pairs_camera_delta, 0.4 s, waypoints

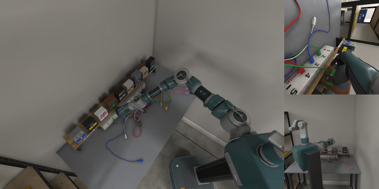R -175 119 1095, -57 -10 82, -57 77 -30, 19, tips 14 23 125, 15 71 126, 6 43 74, -10 40 65, -21 39 59. Base. Camera 1119, 0 -55 -83

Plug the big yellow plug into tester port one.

position x=+107 y=-14 z=+18 rotation rx=-3.3 ry=-15.0 rz=-23.5 grip=-1 thumb thumb_x=+1 thumb_y=+0 thumb_z=+0 index index_x=+0 index_y=+0 index_z=-1 middle middle_x=+0 middle_y=+0 middle_z=+0 ring ring_x=+0 ring_y=+0 ring_z=+0 little little_x=+0 little_y=+0 little_z=+0 | base forward=+0 left=+0 turn_left=+0.0
